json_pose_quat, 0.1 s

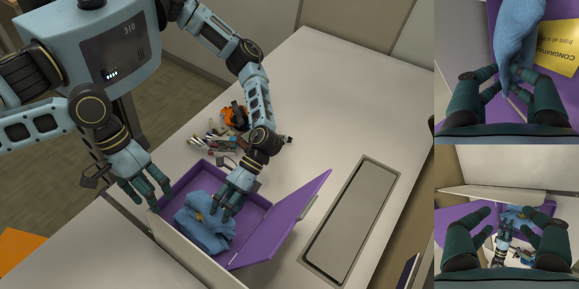R 439 -218 1011, 46 1 -89, -89 0 -46, 49, tips 19 -33 131, 19 33 131, -19 32 131, -19 -33 131. L 517 -87 832, 0 -82 -57, 0 57 -82, 5, tips 19 8 127, 19 -14 131, -19 -11 130, -19 8 128. Base. Camera 745 -386 1563, -40 50 -77, 78 62 0
{"right": {"position": [0.439, -0.218, 1.011], "rotation": [0.171, -0.689, 0.684, -0.167], "gripper": 0.049, "thumb": [0.019, -0.033, 0.131], "index": [0.019, 0.033, 0.131], "middle": [-0.019, 0.032, 0.131], "ring": [-0.019, -0.033, 0.131]}, "left": {"position": [0.517, -0.087, 0.832], "rotation": [0.000, -0.001, -0.887, 0.462], "gripper": 0.005, "thumb": [0.019, 0.008, 0.127], "index": [0.019, -0.014, 0.131], "middle": [-0.019, -0.011, 0.130], "ring": [-0.019, 0.008, 0.128]}, "base": [0.000, 0.000, 0.000]}

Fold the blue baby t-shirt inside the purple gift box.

{"right": {"gripper": 0.050, "middle": [-0.019, 0.033, 0.131]}, "left": {"position": [0.517, -0.085, 0.825], "rotation": [-0.001, -0.002, -0.883, 0.470], "gripper": 0.000, "thumb": [0.019, -0.014, 0.114], "index": [0.019, 0.027, 0.101], "middle": [-0.019, 0.027, 0.101], "ring": [-0.019, -0.026, 0.101]}}
